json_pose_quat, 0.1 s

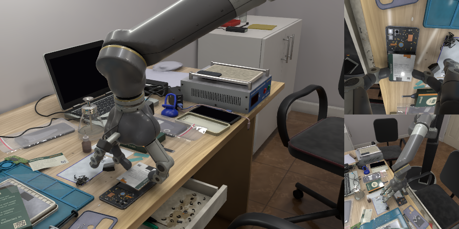R 96 710 25, 15 -8 -99, 72 69 5, 50, tips 0 -39 162, 30 110 168, 0 35 161, -30 110 168. Camera -597 784 466, 90 -19 -40, -22 -98 -1
{"arm": {"position": [0.096, 0.710, 0.025], "rotation": [0.082, 0.394, 0.915, -0.006], "gripper": 0.050, "thumb": [0.000, -0.039, 0.162], "index": [0.030, 0.110, 0.168], "middle": [0.000, 0.035, 0.161], "ring": [-0.030, 0.110, 0.168]}}

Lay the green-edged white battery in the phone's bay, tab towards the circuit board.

{"arm": {"position": [0.097, 0.711, 0.020], "rotation": [0.082, 0.397, 0.914, -0.007], "gripper": 0.035, "thumb": [0.000, -0.037, 0.161], "index": [0.030, 0.110, 0.169], "middle": [0.000, 0.031, 0.160]}}
